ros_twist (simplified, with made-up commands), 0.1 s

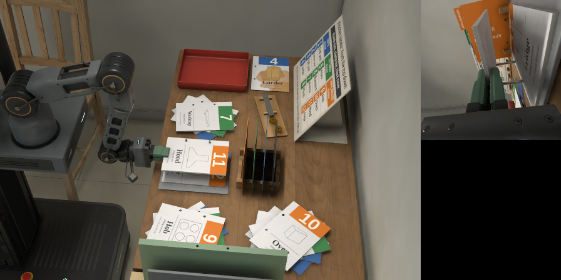R 485 2 72, 100 -1 0, 0 0 -100, 4. Base. Camera 741 -1237 1464, -6 69 -73, 100 9 0

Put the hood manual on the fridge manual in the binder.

twist: {linear: {x: 0.000, y: 0.000, z: -0.023}, angular: {x: 0.00, y: 0.00, z: 0.00}}
gripper: {position: 0.000}
cmd_vel: {linear: {x: 0.000, y: 0.000}, angular: {z: 0.00}}
